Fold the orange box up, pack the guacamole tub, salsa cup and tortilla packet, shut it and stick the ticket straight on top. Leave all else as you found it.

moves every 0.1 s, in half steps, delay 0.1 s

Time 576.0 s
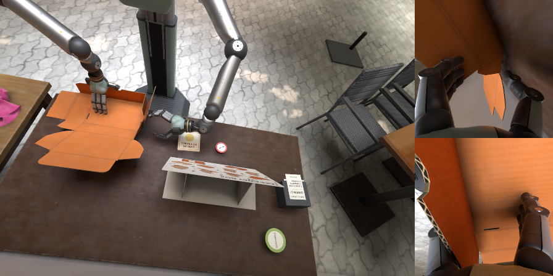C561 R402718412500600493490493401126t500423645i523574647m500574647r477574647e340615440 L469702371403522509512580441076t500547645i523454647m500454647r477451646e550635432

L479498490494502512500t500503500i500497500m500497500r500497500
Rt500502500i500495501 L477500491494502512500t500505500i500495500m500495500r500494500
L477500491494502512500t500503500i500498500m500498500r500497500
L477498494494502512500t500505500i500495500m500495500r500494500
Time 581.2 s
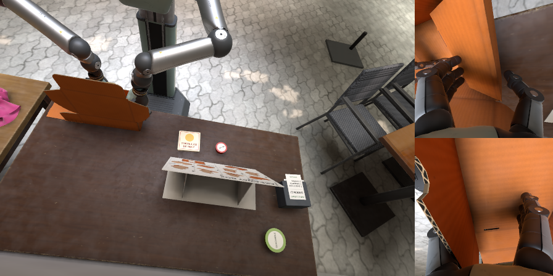C561 R402718412500600493491493401126t500423645i523574647m500574647r477574647e340615440 L446705388479598495592518465074t500547645i523452647m500456647r477455647e528617415

Rm500495501 L497506517508482494500t500498500
Rt500501501 L496506515508482494500t500498500m500505500r500505500
L499506516509480492500t500497500m500501500e479496495
Rt500502501 L497504517509480492500t500496500m500499500r500505500e477484491
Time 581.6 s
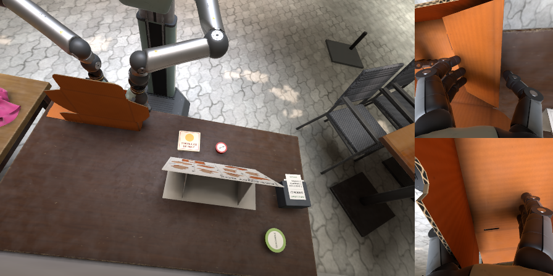C561 R402718412500600493491493401126t500423645i523574646m500574646r477574647e340615440 L446706392484599498597515480069t500545645i523450647m500458647r477460647e524618414

Rm500495502 L497504517510482493500t500496500m500499500r500504500e476476490
Rt500502500 L498512511507486493500t500496500r500501500e478486493
Rr500494501 L501524504502494492500t500495500e475500495
L503528501500500493500
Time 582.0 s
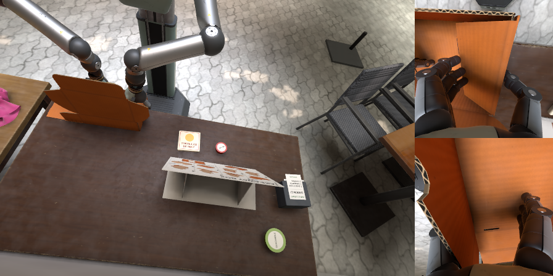C561 R402718412500600493491493401126t500426646i523574646m500574646r477574646e340615440 L446708395490599501599510490065t500541645i523450647m500458647r477461647e520615413

Rt500499499 L504522499501500494500t500495500
Rr500495502 L506516498t500496499i500502500m500502500r500502500
Ri500496503m500495503 L507516500501500497500t500495499i500503500m500503500r500503500
Rr500495503 L509514499t500495499i500505500m500504500r500504500
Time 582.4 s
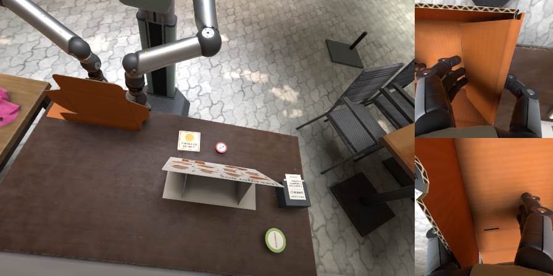C561 R402718412500600494491494401126t500425645i523574646m500574646r477574646e340615440 L447712395492600501599508490060t500536645i523452647m500459647r477462646e518616413

Rt500499500 L506510498499500498500t500496500m500504500r500505500
Ri500495502 L506506498501500497500t500496500i500504500m500504500r500505500
L506504498501500497500t500496500i500504500m500504500r500506500
L506504498t500496500i500504500m500504500
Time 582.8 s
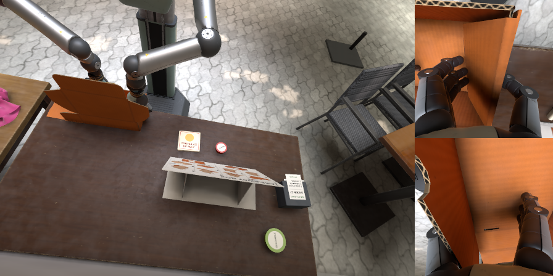C561 R402718412500600493491493401126t500424645i523574647m500574647r477574647e340615440 L448713394494600501599506490051t500532644i523457647m500463647r477464647e518617413

L507504500499500498500t500496500i500503500m500504500r500506500
Ri500495501 L509502499i500503500m500504499r500507499
Rm500495501 L508500497501500497500t500497499i500503500m500505499r500507499
L506498498t500497499i500503500r500507499
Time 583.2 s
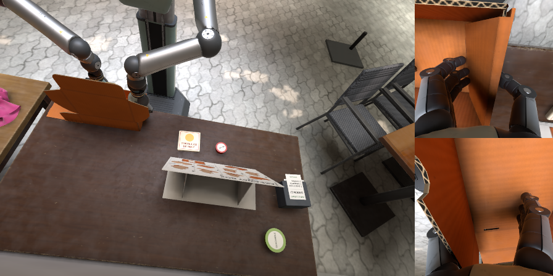C561 R402718412500600493491493401126t500424645i523574647m500574647r477574647e340615440 L450714394495600501599505490044t500528644i523460647m500466646r477467647e518617413

L506498498i500503500m500504500
Rt500501501i500496502 L507498500499500498500t500497500r500506500
L507498500i500502500m500503500
L506498498501500497500t500498500i500502500m500503500r500506499
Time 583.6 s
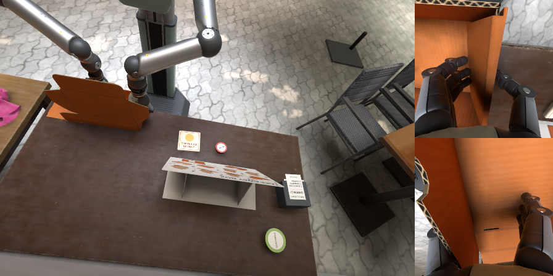C561 R402718412500600493491493401126t500424645i523574646m500574646r477574647e340615440 L451713394496600500599504490039t500525644i523463647m500469646r477469647e519616413

Lt500498500i500502500m500504500r500506499
Rt500501500i500495502 Lt500497500i500503500r500507499
Lt500497500m500504500r500507499
Lt500496499i500504499m500505499r500507499
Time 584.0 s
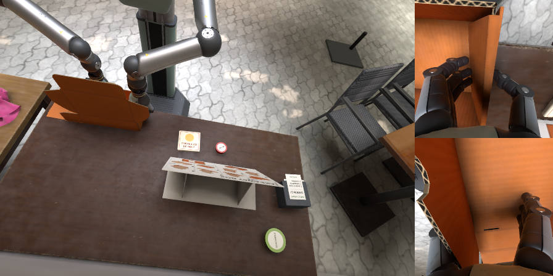C561 R402718412500600493491493401126t500425645i523574646m500574646r477574647e340615440 L451713394497600501599503490034t500522644i523465647m500471647r477472647e518616413

Lt500495499i500504499m500505499r500508499
Rm500495503 Lt500494499i500504500m500506499r500508499
Lt500494499i500504500m500506499r500508498
Lt500494498i500504499m500506499r500509498
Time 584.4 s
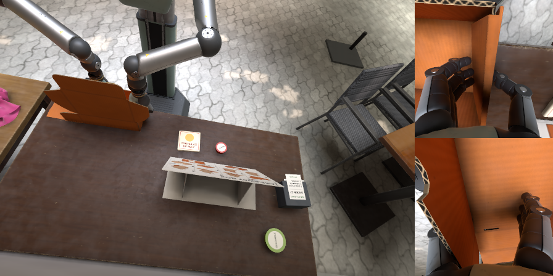C561 R402718412500600493491493401126t500425645i523574646m500574647r477574647e340615440 L451713394497600501599503490025t500517643i523470646m500475646r477476647e518616413

Rm500495502 Lt500493498i500505499m500506499r500509498
Lt500493498m500506499r500509498
Rt500499499 Lt500492498i500503500m500506499r500509498
Lt500491497i500503500m500507499r500510498
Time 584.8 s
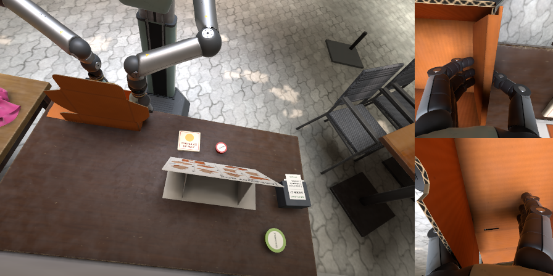C561 R402718412500600493491493401126t500425645i523574647m500574647r477574647e340615440 L451713394497600501599503490022t500516643i523475645m500477646r477477647e518616413

Lt500490496i500503499m500508498r500511497
Lt500489496i500504500m500509498r500512497
L500500500500498500500t500488495m500509498r500512497
Ri500495502 Lt500487495m500510498r500513497
Lt500485494i500504499m500510497
Rt500500501 Lt500484494m500511497r500514496
hold
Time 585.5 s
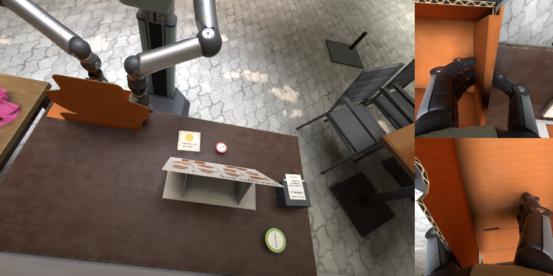C561 R402718412500600494491494401126t500424644i523574647m500574647r477574647e340615440 L451713394497600501599504490021t500516643i523477645m500478646r477478647e519616413

L503502501t500483493i500505499m500512497r500515496
Rt500501501m500494501 Lt500482491r500516495
Lt500482491i500506498m500513496
Rt500502500
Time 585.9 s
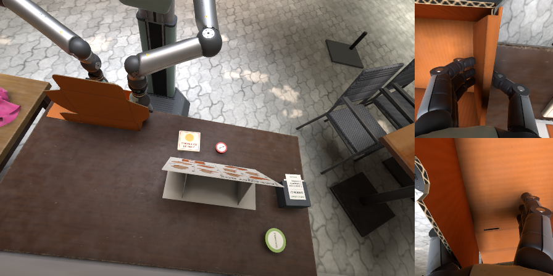C561 R402718412500600493491493401126t500423645i523574647m500574646r477574647e340615440 L451713394496600501599504490020t500515643i523477645m500478647r477478647e519616413

Rm500495502 Lt500481490i500507498m500514495r500517494
hold
Lt500480490i500507498r500518494
L501500502
